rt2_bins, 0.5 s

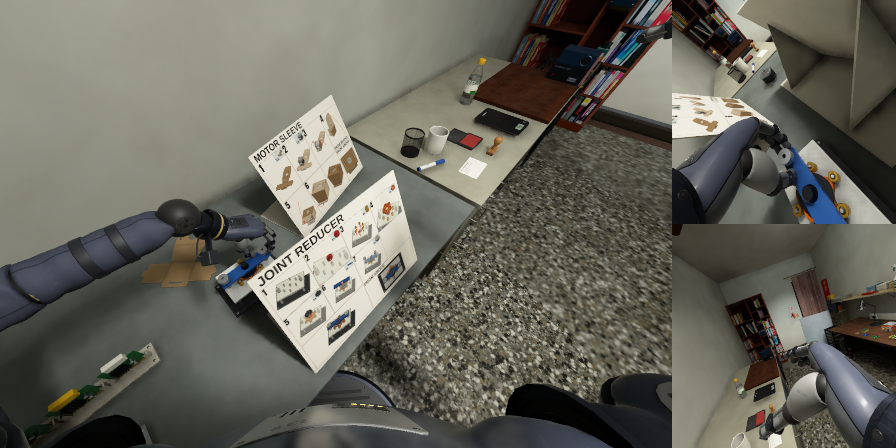R 472 -468 583, 91 -5 -40, 8 -95 31, 96, tips 15 -12 123, 21 106 124, 4 106 125, -13 107 122, -28 104 102. L 481 178 103, 1 -1 -100, -50 87 -1, 28, tips 14 -27 124, 24 -71 126, 6 -69 126, -10 -40 66, -21 -39 59. Base. Camera 128 -5 654, 62 -4 -79, -6 -100 0

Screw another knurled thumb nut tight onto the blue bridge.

0 128 128 128 128 128 128 0 128 128 128 128 128 128 128 128 128 128 128 128 128 128 128 135 123 128 128 128 128 185 128 128 128 128 127 128 128 130 127 128 128 128 128 128 128 128 128 128
